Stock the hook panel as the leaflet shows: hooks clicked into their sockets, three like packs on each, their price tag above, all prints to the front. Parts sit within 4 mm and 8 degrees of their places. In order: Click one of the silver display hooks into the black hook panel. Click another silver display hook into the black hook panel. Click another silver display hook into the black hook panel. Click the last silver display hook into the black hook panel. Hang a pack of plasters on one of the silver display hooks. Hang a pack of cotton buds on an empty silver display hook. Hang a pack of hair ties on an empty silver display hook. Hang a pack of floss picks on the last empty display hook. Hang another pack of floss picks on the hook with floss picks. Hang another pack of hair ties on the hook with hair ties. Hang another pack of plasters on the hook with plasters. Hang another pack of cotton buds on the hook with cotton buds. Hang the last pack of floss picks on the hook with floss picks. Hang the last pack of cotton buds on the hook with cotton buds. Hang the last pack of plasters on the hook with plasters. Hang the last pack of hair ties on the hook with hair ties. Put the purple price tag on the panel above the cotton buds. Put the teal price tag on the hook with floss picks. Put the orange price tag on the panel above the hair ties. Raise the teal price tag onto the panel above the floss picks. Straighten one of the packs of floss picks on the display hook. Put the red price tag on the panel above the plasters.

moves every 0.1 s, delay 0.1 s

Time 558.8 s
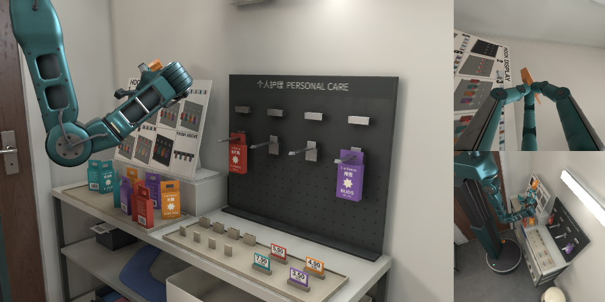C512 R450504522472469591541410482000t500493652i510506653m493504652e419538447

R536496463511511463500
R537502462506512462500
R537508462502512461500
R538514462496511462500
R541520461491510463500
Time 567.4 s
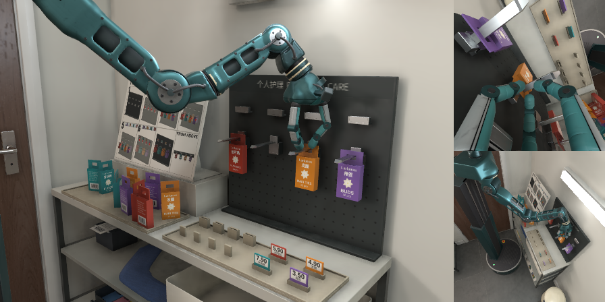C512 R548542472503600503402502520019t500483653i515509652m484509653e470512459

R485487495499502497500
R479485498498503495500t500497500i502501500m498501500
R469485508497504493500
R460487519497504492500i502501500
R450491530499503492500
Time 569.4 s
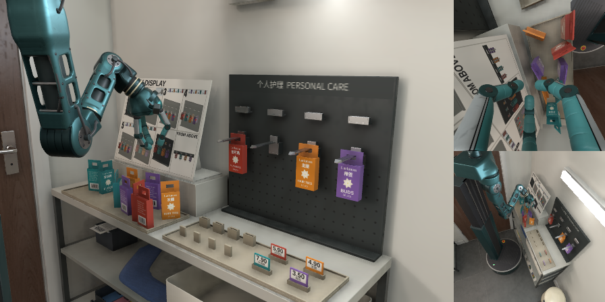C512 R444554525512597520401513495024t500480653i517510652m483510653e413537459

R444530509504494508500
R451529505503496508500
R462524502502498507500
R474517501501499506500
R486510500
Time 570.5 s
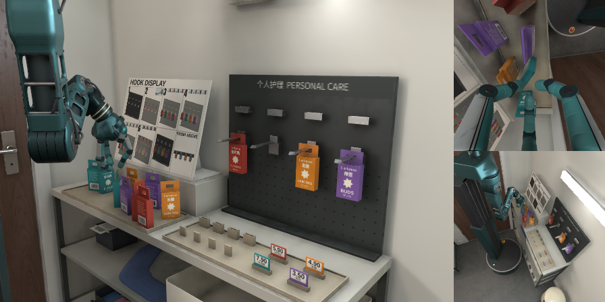C512 R416570528497597525401500488024t500480653i517510652m483510653e409539451

R500513506500498500500
R501516506
R501512504
R500506502
hold
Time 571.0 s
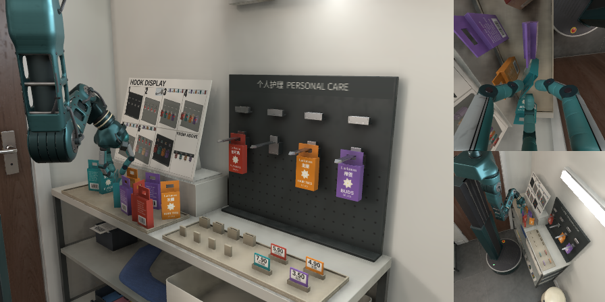C512 R416576531496597525401500485024t500480653i517510652m483510653e409538451

hold
Rt500503500i498499500m503498500
Rt500505500i496498500m505497500
Rt500505500
Rt500505500i496498500m505497500
Rt500505500i496498500m505497500
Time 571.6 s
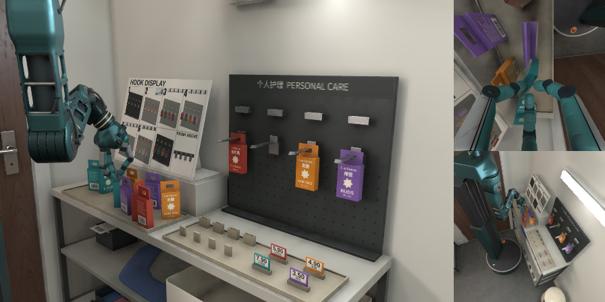C512 R416577531496597525401500485016t500484653i515508652m486508653e409538451

Rt500505500i496498500m505497500
Rt500505500i496497500m505497500
Rt500501500i495497500m501499500
Ri495497500m501500499
Ri494497499
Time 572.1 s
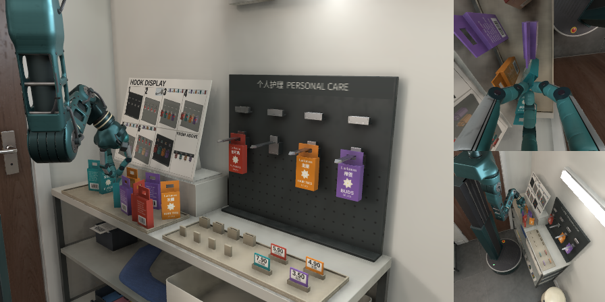C512 R416577531496597525401500485005t500489654i510506653m491505654e409538451

Rt500505498i497498498m505497498
Rt500508496i493496495m509495495
Rt500511495i490494493m512493493
R500499500t500511495i489494493m512493493
R500492500m511494494
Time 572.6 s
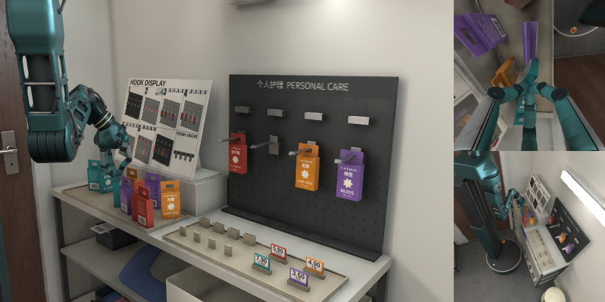C512 R416577531496597525401500485001t500489653i507504652m493504652e409538451

R500483500
R500472500
R500463500
R499462502502500500500
R497468504504501501500
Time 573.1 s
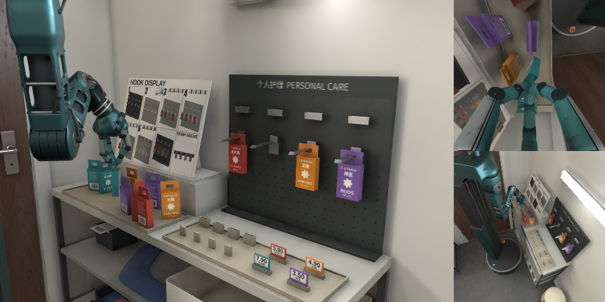C512 R416565531496597526401500486000t500489653i507504652m494504652e408538455

R492477511510504503500
R486483518517507505500
R480481524526510509500
R476475528533513513500
R479467528535515516500
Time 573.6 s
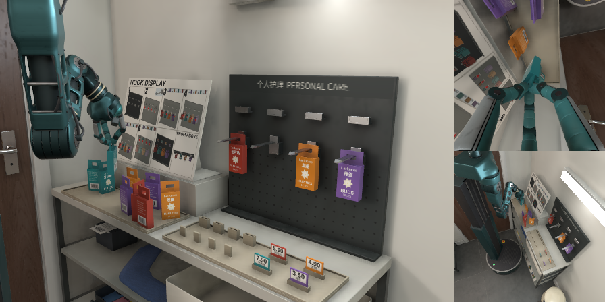C512 R410552539493586550400495494000t500489653i507504652m494504652e407538456

R485461524534516519500
R493457520534517521500
R502456516533518522500t500511494i491494494
R510454511532519523500
R517453507531520524500
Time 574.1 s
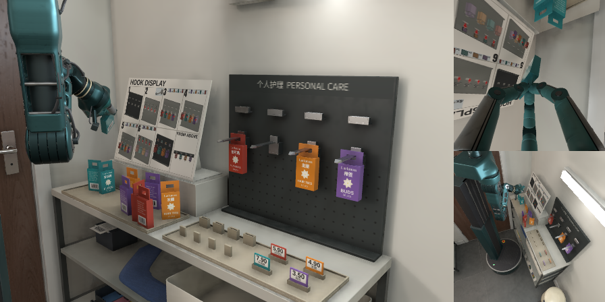C512 R404530553494537593409459511000t500489653i507504652m494504652e408539449

R524456502530520524500
R530458497530520524500i492494494m511494493
R538461492529521524500i492494494m511494493
R545464489529523524500i492494495
R549469484528524524500i492494495
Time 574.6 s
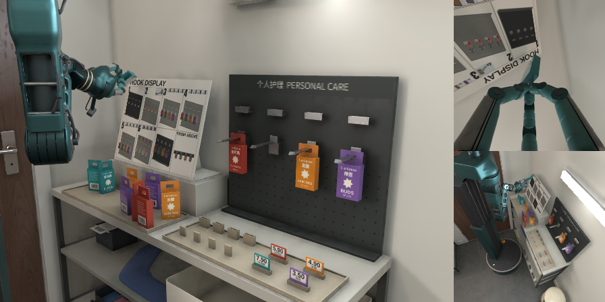C512 R419505553526487596441419505000t500490653i507504652m494504652e408539448

R552474479528524523500i492494495m511495494
R554479475528524522500i492493495m511495494
R554483471528525521500i492493495m511495494
R554489466528526521500i492493495m511495494
R554494463528526520500i492493494m512495493
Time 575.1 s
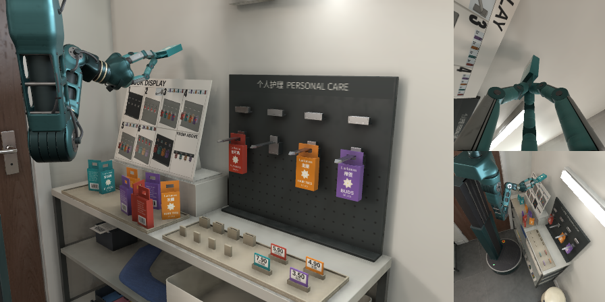C512 R448491540572465560475406476000t500490653i507504652m494504652e409538453

R552499461528527519500i492493494m512495493
R551504458529528519500t501511494i492493494m512495493
R548510457528528518500t501511494i492493495m512495493
R546515456528528517500t501511494i492493495m511495493
R543519456528529516500t501511494i492493495m511495493
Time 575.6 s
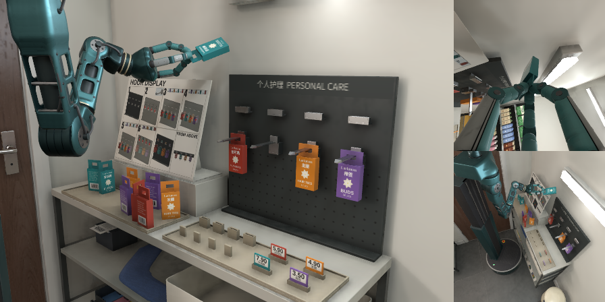C512 R477492517598481500485422439000t500490653i507504652m494504652e412537461

R542522456528529516500t501511495i492493495m511495494
R540526457528529516500t501511495i492493495m511495494
R538530458528528516500t501511495i492493495m511495494
R536533461528528516500t501511494i492493494m511495493
R535536462529527517500t501511494i492493494m511495493
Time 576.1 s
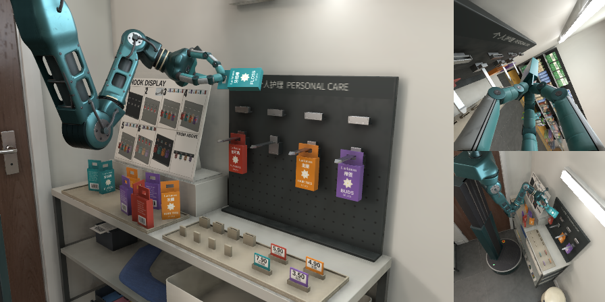C512 R498506492583523450464453419000t500489653i507504652m494504652e423534468

R533539465529526519500t501511494i492493494m511495493
R532541467530524520500t501511494i493493495m511495494
R529541472531520522500t501511494i493493495m511495494
R524540477532516523500t501511494i493493495m511496494
R517536484533512524500t501511494i493493495m511495494
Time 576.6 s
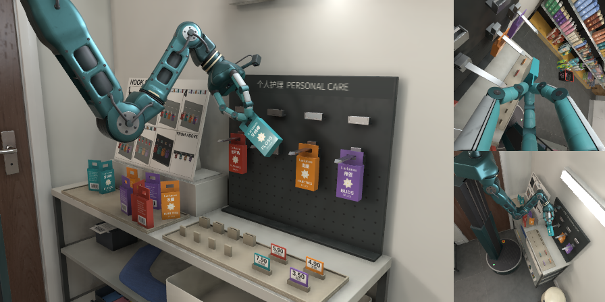C512 R515529474539576447438479424000t500490653i507504652m494504652e443529466

R510531490534508524500t501511494i493493495m511496494
R502522498534504522500t501511494i493493495m511496494
R496513504533501520500t501511494i493493495m511496494
R494505506528499515500t501511494i493493495m511496494
R495500505521499511500t501511494i493493495m511496494
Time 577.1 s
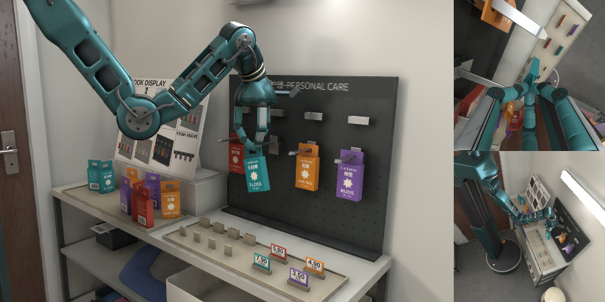C512 R518544472495600500433496426000t500490653i507504652m494504652e456525450

R497498503513500506500t501511494i493493495m511496494
R498498502506500502500t501511494i493493495m511496494
Rt501511494i493493495m511496494
Rt501511494i493493495m511496494
Rt501511494i493493495m511496494
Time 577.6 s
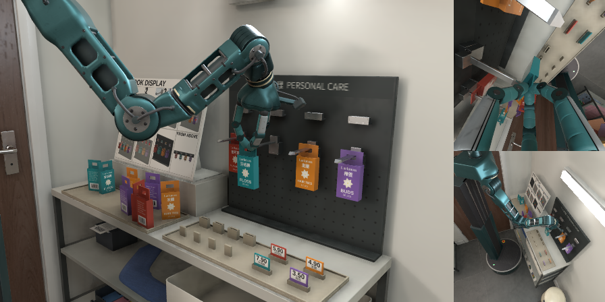C512 R516543474484596521434505425000t500490653i507504652m494504652e458524445

Rt501511494i493493495m511496494
Rt501511494i493493495m511496494
R501500501500500501500t501511494i493493495m511496494
R503500503t501511494i493493495m511496494
R505499506501500502500t501511494i493493495m511496494
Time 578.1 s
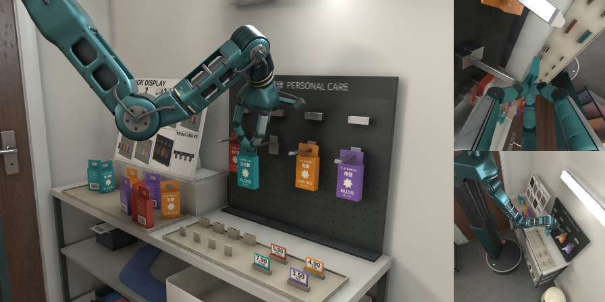C512 R516544474483596521434505425000t500490652i507504652m494504652e458524446

R507498508501499503500t501511494i493493495m511496494
R510498510t501511495i493493496m511496494
R512498512501500499500t501511495i494493496m511496494
R511500513502500497500t501511495i494493496m511496494
R510501512504500496500t501512494i493492495m511496494
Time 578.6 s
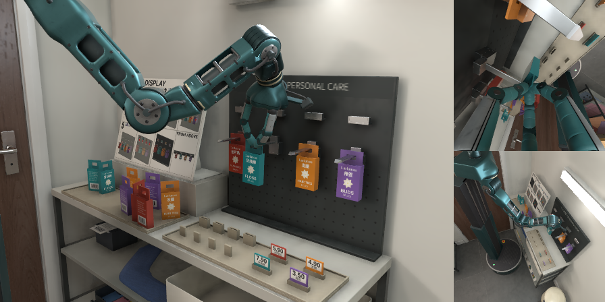C512 R521543479482596523434505425001t500489653i507504652m494504652e462521448

R509501510505500496500t501512494i493492495m511496494
R507501508504501497500t501511494i493493495m511496494
R504501505503501497500t501511494i493493495m511496494
R502501503502500498500t501511494i493493495m511496494
Rt501511494i494493495m511496494
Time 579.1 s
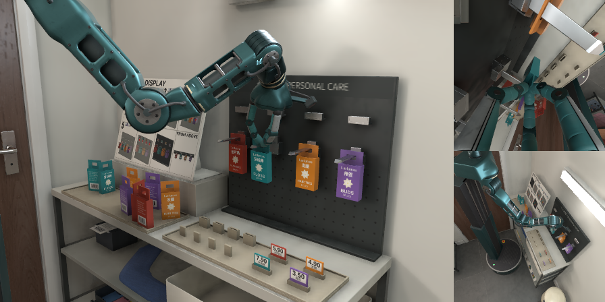C512 R525543484487595529434514426000t500490653i507504652m494504652e462521448

Rt501511494i494493495m511497494
Rt501511494i494493495m511497494
Rt501511494i493493495m511497494
Rt501511494i493493495m511497494
R501501501t501511494i494493495m511497494
R502501502t501511494i494493495m511497494
Rt501511495i494493496m511497495
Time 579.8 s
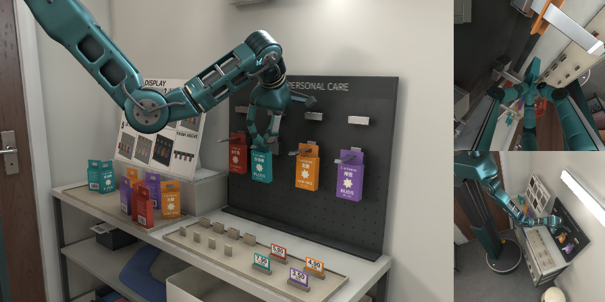C512 R525543484487595529434514426000t500490653i507504652m494504652e462521448

R502501502t501509496i495494497m509498496
Rt500503499i498498499m503499499
Rt500499500i501500500m499500500
hold
Rt500499499i502501499m498501499
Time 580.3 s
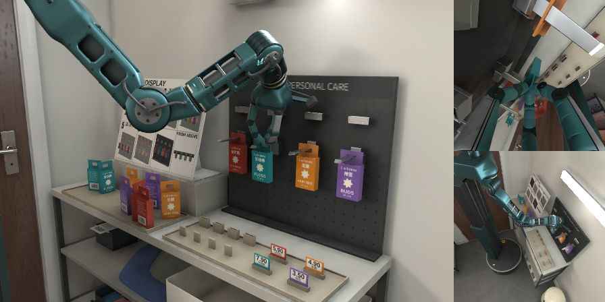C512 R525543484487595529434514426002t500488653i508504652m493504652e463521448

Rt500498499i502501500m498501500
Rt500495499i505503500m493504500
Rt500494499i506504500m491505501
Rt500497500i505503500m490506501
Rm496502501
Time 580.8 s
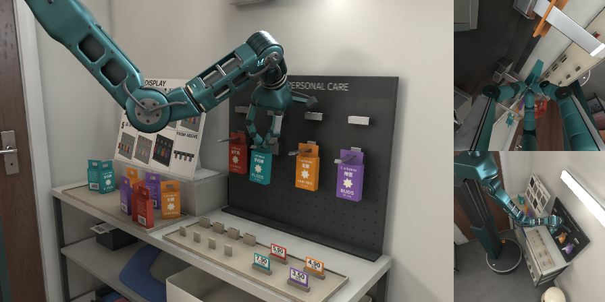C512 R525544484487595529434514426014t500483652i512507652m488507651e462521448

hold
R499500499
Rm501499500
R499498499
R499496499
